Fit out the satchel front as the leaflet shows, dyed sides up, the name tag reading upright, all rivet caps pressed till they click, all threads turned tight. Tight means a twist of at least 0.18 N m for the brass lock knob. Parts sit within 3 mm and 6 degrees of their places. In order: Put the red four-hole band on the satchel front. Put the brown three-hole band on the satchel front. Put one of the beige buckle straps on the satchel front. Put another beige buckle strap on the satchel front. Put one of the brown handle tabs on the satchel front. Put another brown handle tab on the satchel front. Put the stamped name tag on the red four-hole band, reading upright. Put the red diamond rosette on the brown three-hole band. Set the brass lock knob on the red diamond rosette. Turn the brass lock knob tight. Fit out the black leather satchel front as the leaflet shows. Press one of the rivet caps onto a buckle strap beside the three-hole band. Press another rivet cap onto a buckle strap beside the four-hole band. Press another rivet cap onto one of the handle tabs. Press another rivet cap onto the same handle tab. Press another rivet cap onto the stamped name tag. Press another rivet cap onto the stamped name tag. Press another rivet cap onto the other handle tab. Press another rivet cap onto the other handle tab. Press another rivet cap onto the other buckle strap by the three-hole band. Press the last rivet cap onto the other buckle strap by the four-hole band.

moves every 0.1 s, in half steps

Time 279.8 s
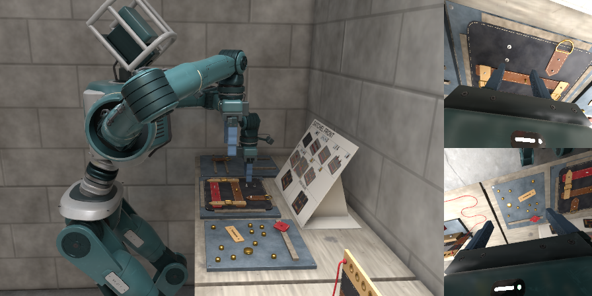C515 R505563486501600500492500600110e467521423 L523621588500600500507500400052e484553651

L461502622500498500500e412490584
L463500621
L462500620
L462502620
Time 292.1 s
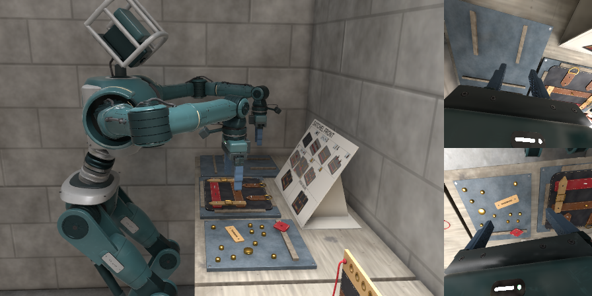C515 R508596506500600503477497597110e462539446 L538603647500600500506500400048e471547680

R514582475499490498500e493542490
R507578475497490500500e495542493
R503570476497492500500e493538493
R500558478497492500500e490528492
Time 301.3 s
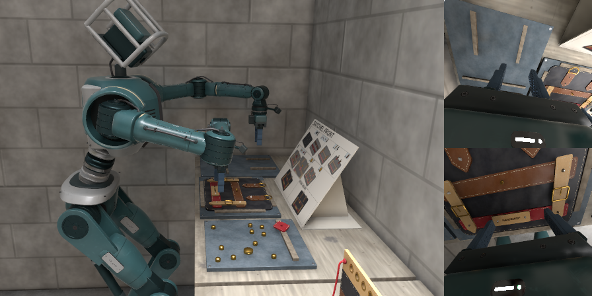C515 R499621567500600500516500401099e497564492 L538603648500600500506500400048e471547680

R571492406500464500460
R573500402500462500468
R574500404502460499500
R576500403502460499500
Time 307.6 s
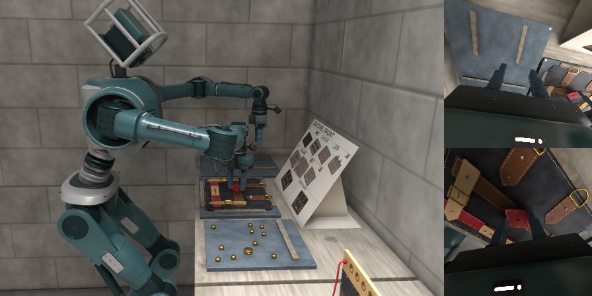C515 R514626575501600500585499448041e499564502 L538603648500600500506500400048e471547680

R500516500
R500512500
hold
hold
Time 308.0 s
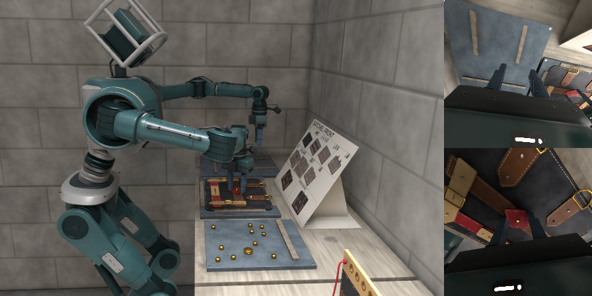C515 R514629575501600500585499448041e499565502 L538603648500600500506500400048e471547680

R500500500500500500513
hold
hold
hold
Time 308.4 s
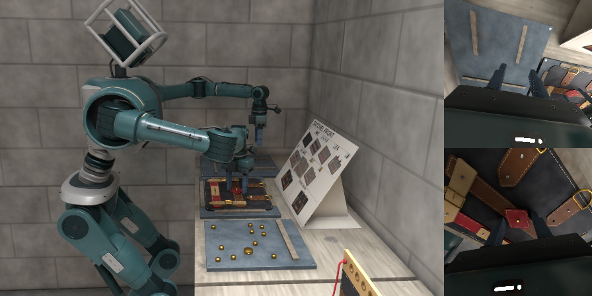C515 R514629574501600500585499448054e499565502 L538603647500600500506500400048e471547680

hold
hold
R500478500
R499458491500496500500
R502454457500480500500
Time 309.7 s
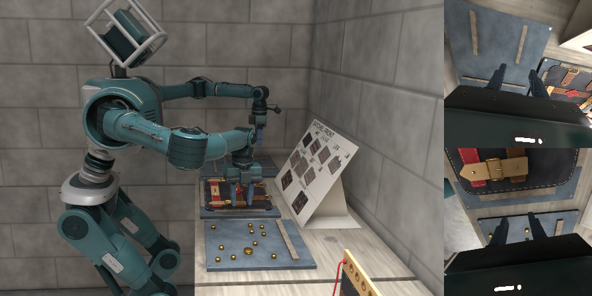C515 R516620522501600500597499525041e480556460 L538603647500600500506500400048e471547680

R509498374500444500500
R507500371500442500500
R507500371499442498500
R507500373497444500500
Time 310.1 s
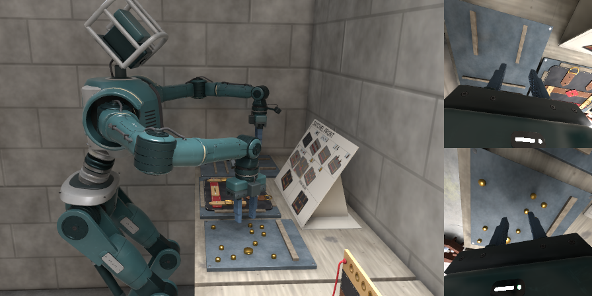C515 R517619494501600500578499562041e464555446 L538603647500600500506500400048e471547680

R508502375497444500500
R506508391500450500500e451490476
R504512412500460500500
R502518447498476501500
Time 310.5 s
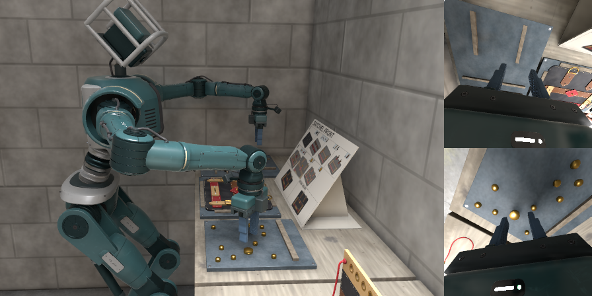C515 R518621473501600500554499584041e453553440 L538603647500600500506500400048e471546680

R501520477497488500500
R501516494
hold
R500504500
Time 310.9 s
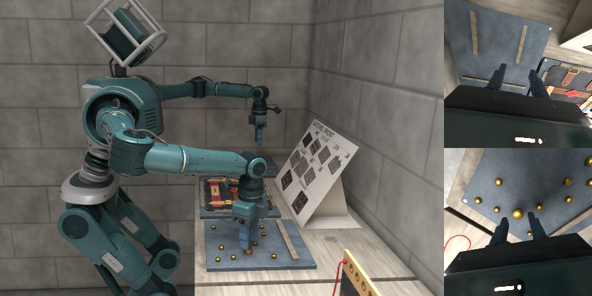C515 R518624471501600500551500586041e452554440 L538603647500600500506500400048e471547680

hold
R501500502
hold
hold
hold
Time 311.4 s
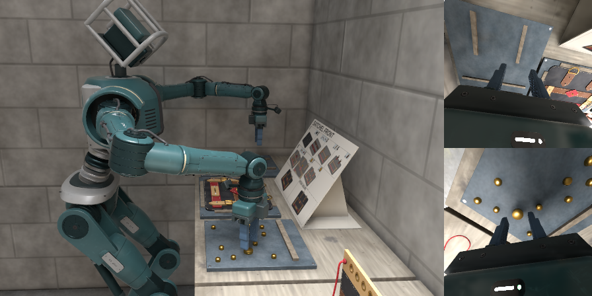C515 R518624472501600499551500586041e452554440 L538603648500600500506500400048e471547680

R500512500500514500500
R500524500500526500500
R498530501500522500500
R498526501
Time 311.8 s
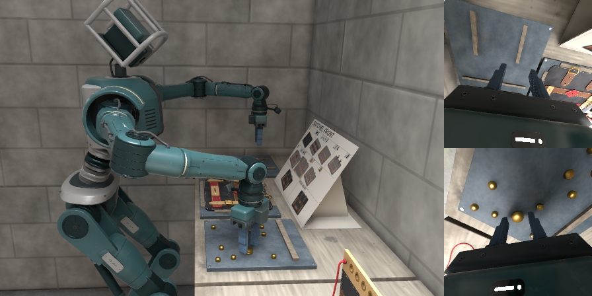C515 R518628472501600499562500579041e453555440 L538603647500600500506500400048e471547680

R500516500
hold
hold
hold
R498500501500500500474
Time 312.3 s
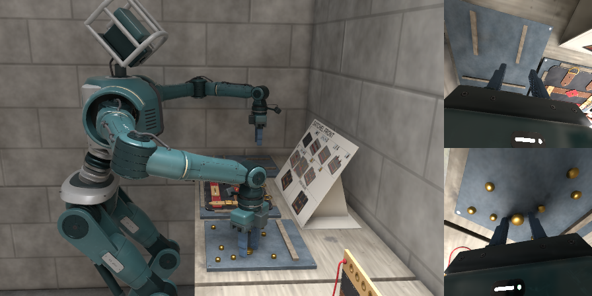C515 R518630472501600499562500578041e453555441 L538603647500600500506500400048e471547680

hold
R500500500
hold
hold
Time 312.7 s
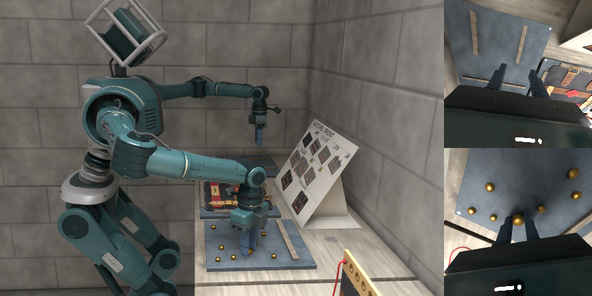C515 R518630472501600499562500578025e453555441 L538603647500600500506500400048e471547680

hold
R500488500
R501466502
R499452523500490500500
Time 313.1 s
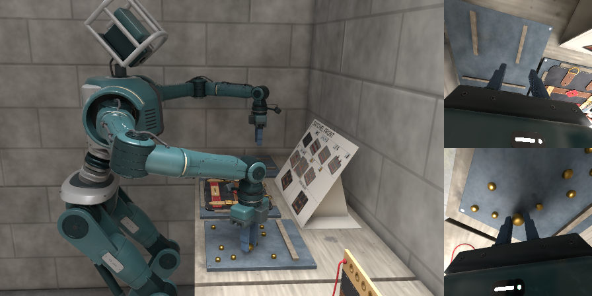C515 R518627472501600499562500578025e453555440 L538603647500600500506500400048e471547680

R497450556501472502500
R495464591501456502500
R495482616500446500500
R492496625500442500500e568498538
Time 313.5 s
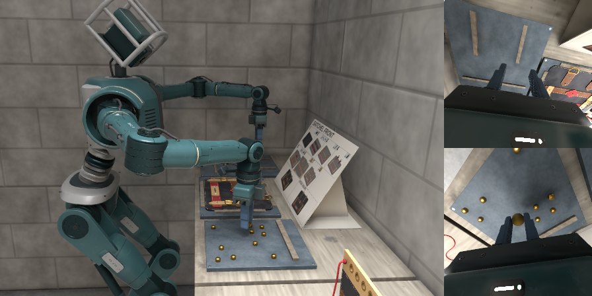C515 R518619493501600500533500595025e459554443 L538603648500600500506500400048e471547680

R493500629500438500500
R495498628500438500500
R493500629500440500500
R493502629500440500500
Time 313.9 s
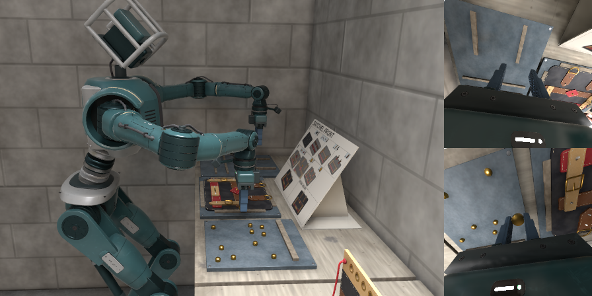C515 R516620520501600499488501599025e476555455 L538603647500600500506500400048e471547680

R493500629500438500500
R493500627503440500500
R493500627503440500500
R493500629502438499500
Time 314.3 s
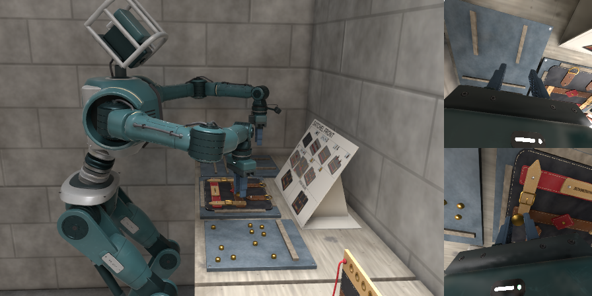C515 R515620547500600500445500584025e491557474 L538603647500600500506500400048e471547680

R493500629500438500500e548496610
R493500619500444500500
R495502604502452499500
R496510574502464499500
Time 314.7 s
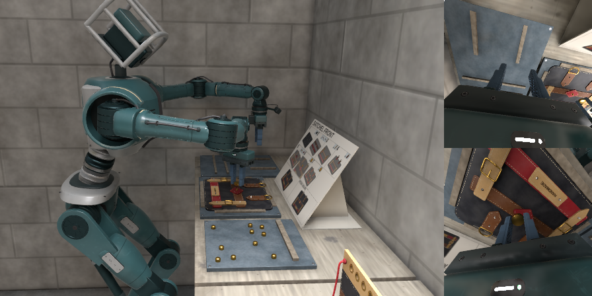C515 R514620571500600500417500556025e499557497 L538603648500600500506500400048e471547680

R499516540502482499500
R502518513502494499500
R501514502
hold
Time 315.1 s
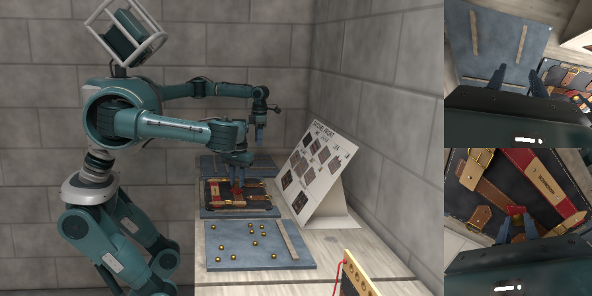C515 R514623575501600500414500552025e500558502 L538603647500600500506500400048e471547680

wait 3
R500500500
hold
hold
R500504500
R500508500
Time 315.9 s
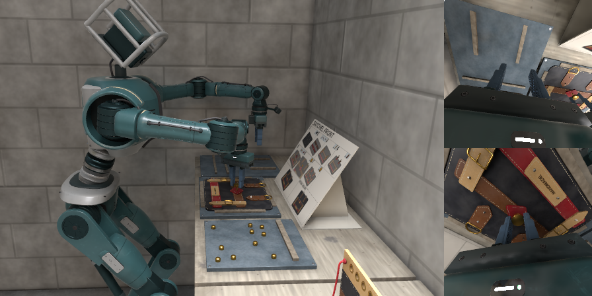C515 R514624575501600500415500552025e499559502 L538603647500600500506500400048e471547680

R500510500
R500510500
R500510500
R500508500
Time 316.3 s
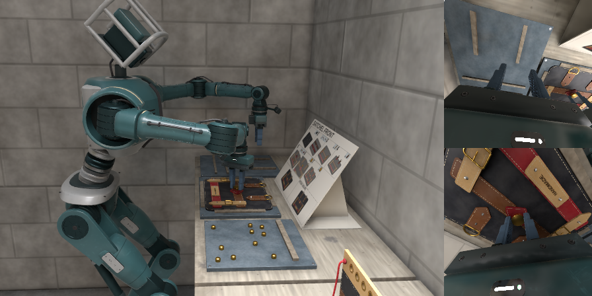C515 R514626575501600500415500552025e499560502 L538603647500600500506500400048e471547680

hold
R500504500
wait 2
R500504500500524500500
R500504500500554500500
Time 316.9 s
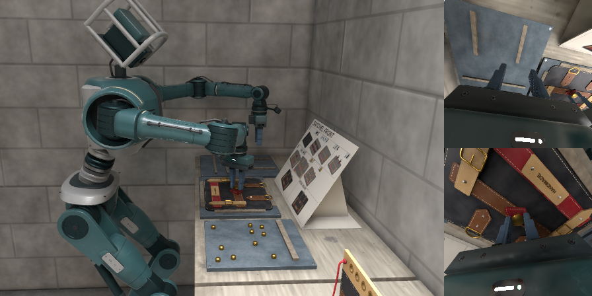C515 R514626575501600500421500562025e499560502 L538603647500600500506500400048e471547680

R500504500500586500500
R500504500500606500500
R500504500498618501500
R500504500498620501500
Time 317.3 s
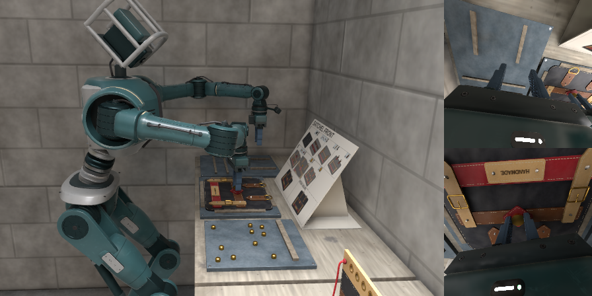C515 R514626575501600500486500599025e499562502 L538603647500600500506500400048e471547680

R498504501500620500500
R498504501500620500500
R498504501500620500500
R498504501500620500500
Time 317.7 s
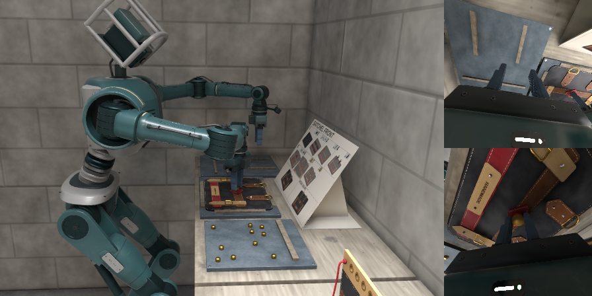C515 R514626575501600500567499575025e499564502 L538603647500600500506500400048e471547680

R498504501501620502500
R498504501501620502500
R498504501500618500500
R498504501500620500500
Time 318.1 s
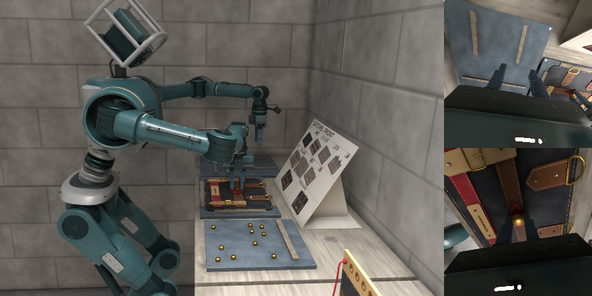C515 R514626575501600500600499508025e498566502 L538603647500600500506500400048e471547680

R498504501501620502500
R498504501501620502500
R498504501501620502500
R498504501501620502500
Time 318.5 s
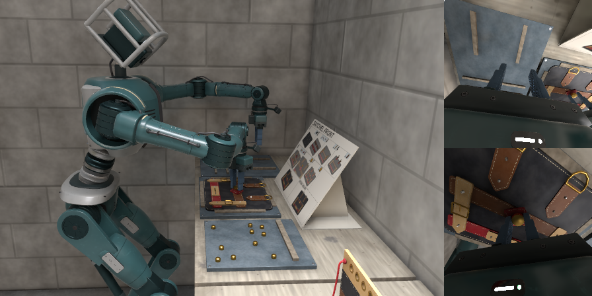C515 R514626575501600500563499422025e498569502 L538603647500600500506500400048e471547680

R498504501501620502500
R498504501501620502500e492526503
R498504501501620502500
R498504501501620502500
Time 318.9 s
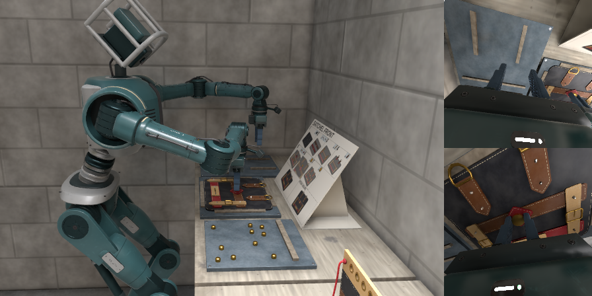C515 R514626574501600500481500402025e496574502 L538603647500600500506500400048e471547680

R498502501501620502500
R498502501501616502500
R498502501500598500500
R498502501500572500500
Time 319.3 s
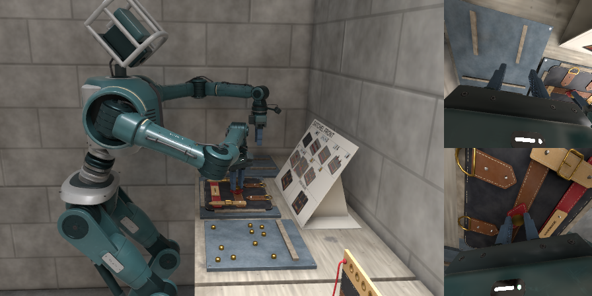C515 R514626574501600499418501442025e495578503 L538603647500600500506500400048e471547680

R498502501501540502500
R498502501501514502511
R498502501500502500500
R498502501
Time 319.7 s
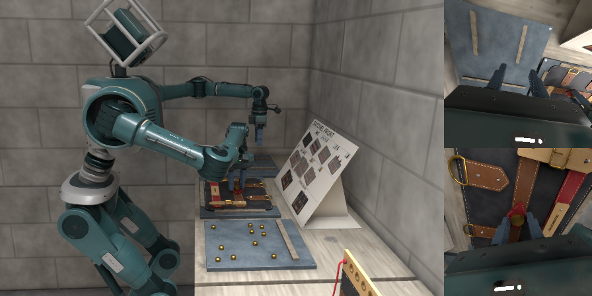C515 R514626575501600500412500452036e495579503 L538603648500600500506500400048e471547680

hold
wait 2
R500500500500474500500
R500500500500446500500
R502500499500416500500
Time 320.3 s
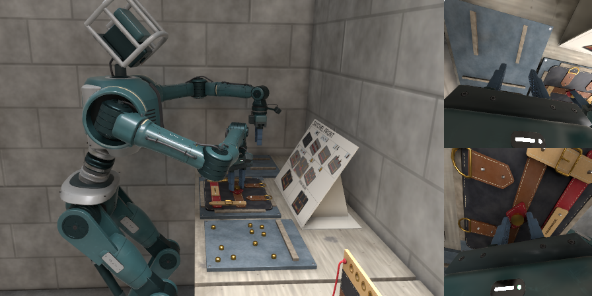C515 R514627575501600500423500436036e495578503 L538603647500600500506500400048e471547680

R502500499502396499500
R500500500500386500500
R500498500500382500500
R500500500500382500500
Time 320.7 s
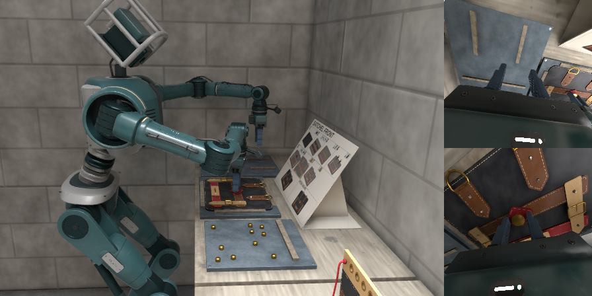C515 R514626575501600500494500400036e496574502 L538603648500600500506500400048e471547680

R500500500500382500500
R500500500500382500500
R500498500500382500500
R500500500502382499500
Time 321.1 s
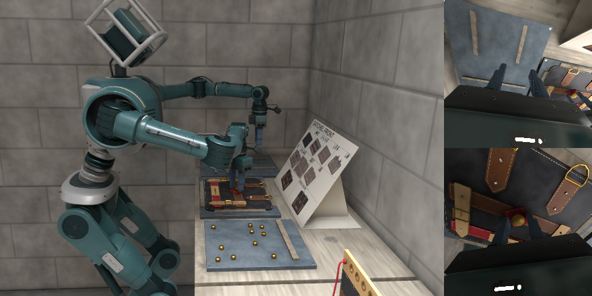C515 R514626575501600499572499431036e497570502 L538603648500600500506500400048e471547680

R500500500500382500500
R500500500500382500500
R500500500500382500500
R500498500500382500500
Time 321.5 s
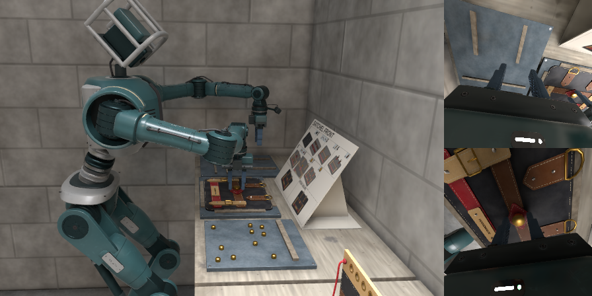C515 R514626575501600500599499510036e498567502 L538603648500600500506500400048e471547680

R500500500500382500500
R500500500500382500500
R502500499500382500500
R500500500500382500500
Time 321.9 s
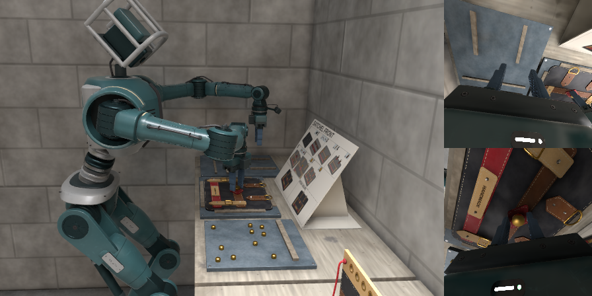C515 R514626575501600500557499582036e499564502 L538603647500600500506500400048e471547680

R500500500500382500500
R500498500500382500500
R501498502500380500500
R500500500500382500500
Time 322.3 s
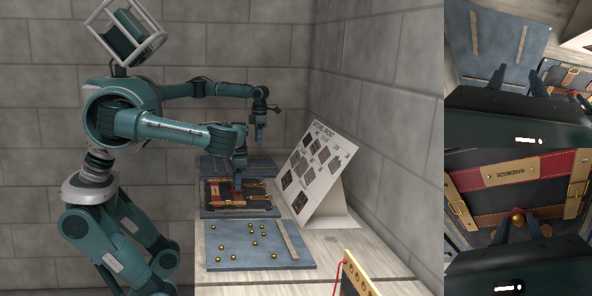C515 R514626575501600500473500596036e499561502 L538603647500600500506500400048e471547680

R500500500500386500500
R500500500500404500500
R500500500500428500464
R500500500500462500500
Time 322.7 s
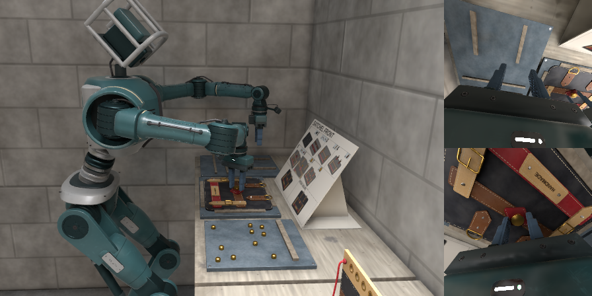C515 R514626575501600500417500556029e499560502 L538603647500600500506500400048e471547680

hold
R500500500500498500500
R500500500500504500500
R500500500500526500500
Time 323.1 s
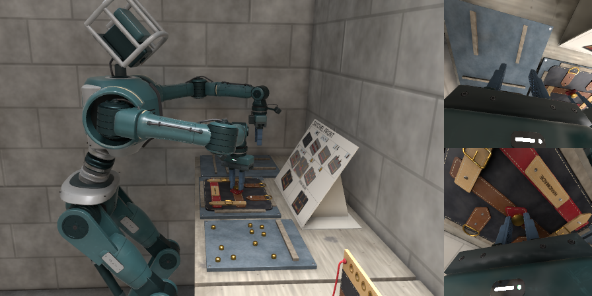C515 R514626575501600500415500552025e499560502 L538603647500600500506500400048e471547680

R500500500500552500500
R500500500500582500500
R500500500500606500500
R500500500500618500500
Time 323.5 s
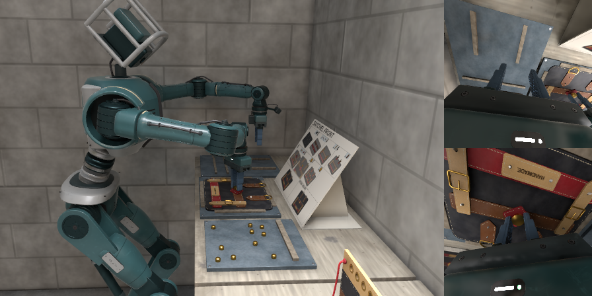C515 R514626575501600500446500584025e499561502 L538603647500600500506500400048e471547680

R500500500500618500500
R500500500500618500500
R500500500501618502500
R500500500501618502500
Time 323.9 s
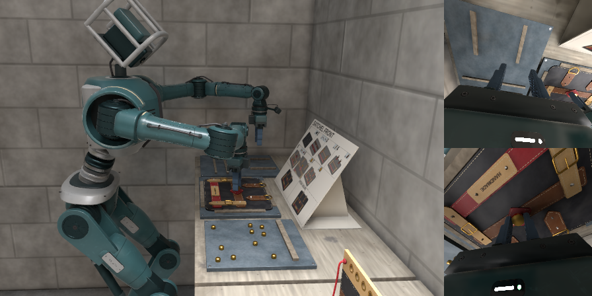C515 R514626575501600500540500592025e499563502 L538603647500600500506500400048e471547680

R500500500500618500500
R500500500500618500500
R500500500500618500500
R500500500500620500500
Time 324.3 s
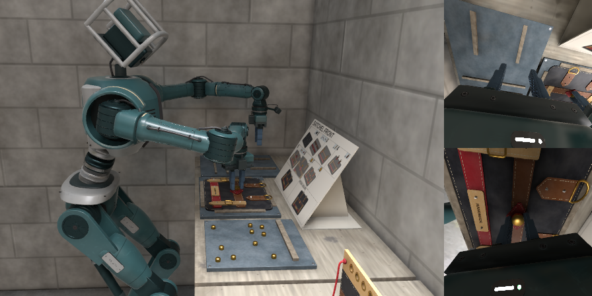C515 R514626575501600500596499529025e498566502 L538603647500600500506500400048e471547680

R500500500501620502500
R498500501501618502500
R498500501501616502500
R498500501500618503500
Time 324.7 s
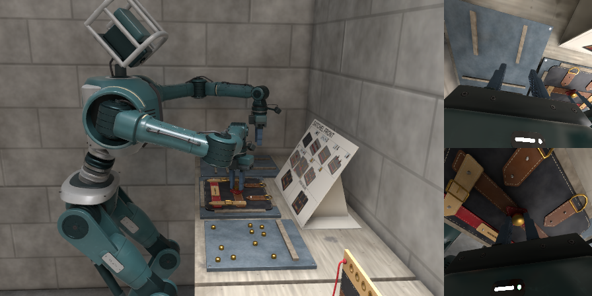C515 R514626575501600500584499446025e498569502 L538603647500600500506500400048e471547680

R498500501500618503500
R498500501501618502500
R498502501500618500500
R498502501500618500500
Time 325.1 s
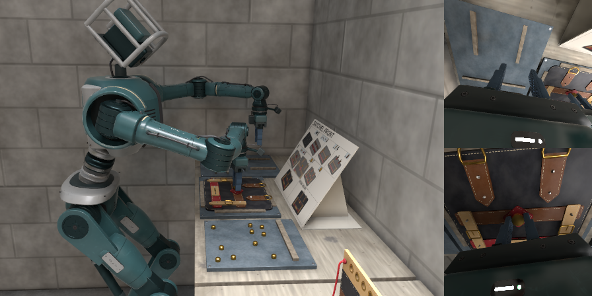C515 R514626575501600499513499401025e497572502 L538603647500600500506500400048e471547680

R498502501501620502500
R498502501501620502500
R498502501500614500500
R498502501500596500500
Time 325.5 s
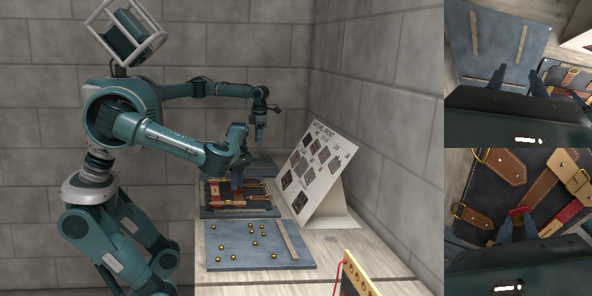C515 R514626574501600500433500426025e495576503 L538603647500600500506500400048e471547680

R498502501500570500500
R498502501500538500500
R498502501500514500511
hold
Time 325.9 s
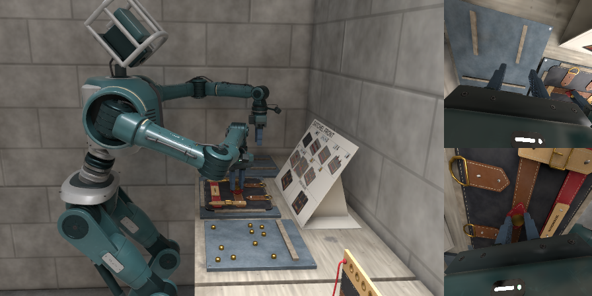C515 R514627575501600499412500452030e495578503 L538603647500600500506500400048e471547680

hold
hold
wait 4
R502498499
hold
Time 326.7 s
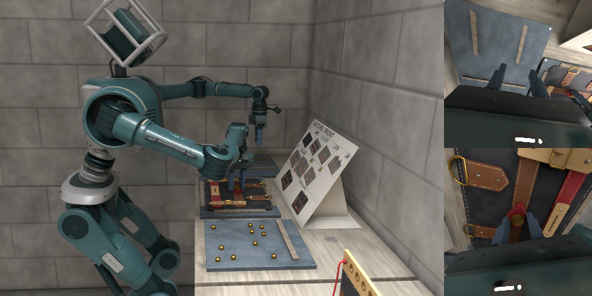C515 R514626575501600499412501452036e495578503 L538603647500600500506500400048e471547680

hold
hold
R500500500500474500500
R500500500500446500500
R500500500500416500500
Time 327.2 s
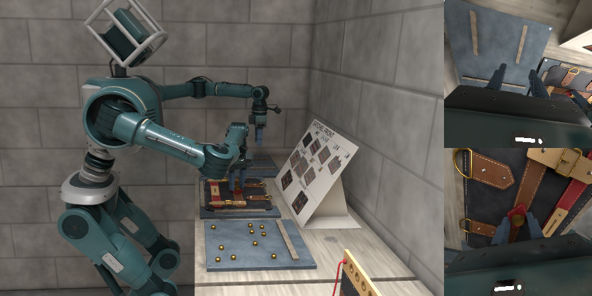C515 R514626575501600500423500436036e495577503 L538603647500600500506500400048e471547680

R500502500500394500500
R500500500500384500500
R500500500500380500500
R500498500501380502500
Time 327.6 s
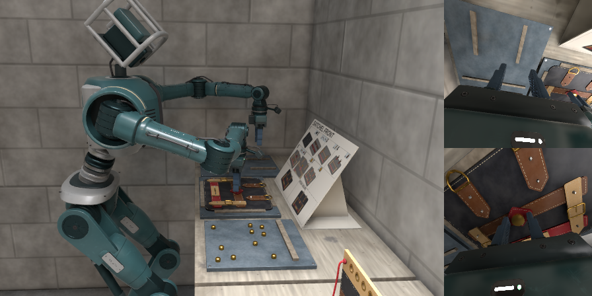C515 R514627575501600499494499400036e497573502 L538603647500600500506500400048e471547680

R500500500501382502500
R499500498502382499500
R500500500502382499500
R500500500500380500500
